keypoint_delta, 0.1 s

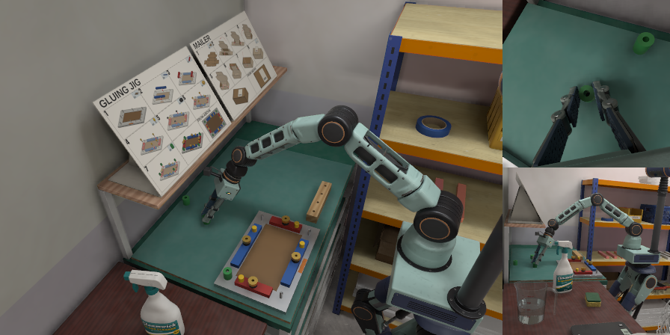R -188 956 950, -52 85 -11, -21 -1 98, 25. Base. Camera 1010, -2 62 79, 100 3 0

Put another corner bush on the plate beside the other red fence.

R503496500495501525505501476 B500500500
